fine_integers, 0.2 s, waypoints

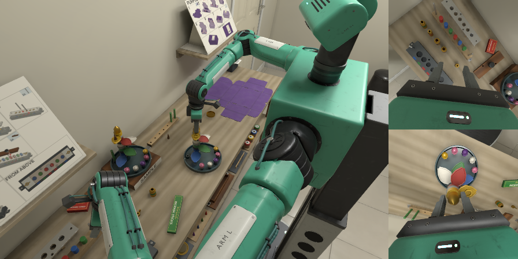R 491 -84 202, 0 1 -100, -48 88 1, 38. L 514 515 254, 33 28 -90, 65 -76 1, 51. Base. Camera 72 670 975, 37 -64 -67, -87 -49 0
49085,-8391,20204,7719,-30428,-118,3796,51363,51464,25422,-27459,-10199,-6193,5069,0,0,0

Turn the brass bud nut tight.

49131,-8383,20220,14340,-27915,-39,3796,51377,51458,25440,-27459,-10199,-6199,5069,-1,12,3
